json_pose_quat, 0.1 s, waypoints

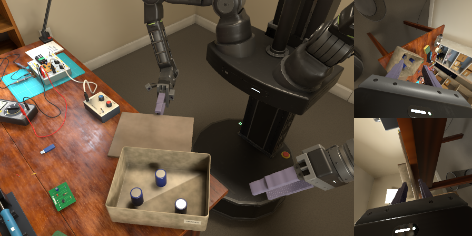R 444 -173 5, 77 64 -1, 0 -1 -100, 36. L 573 339 257, 51 -52 -68, 65 -28 71, 60. Camera 905 426 775, -47 -50 -72, -74 68 1
{"right": {"position": [0.444, -0.173, 0.005], "rotation": [0.638, -0.643, 0.301, -0.299], "gripper": 0.036}, "left": {"position": [0.573, 0.339, 0.257], "rotation": [0.387, 0.794, 0.458, 0.100], "gripper": 0.060}}

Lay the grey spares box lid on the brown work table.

{"right": {"position": [0.424, -0.195, 0.023], "rotation": [0.641, -0.640, 0.300, -0.300], "gripper": 0.070}, "left": {"position": [0.573, 0.340, 0.257], "rotation": [0.389, 0.794, 0.457, 0.099]}}
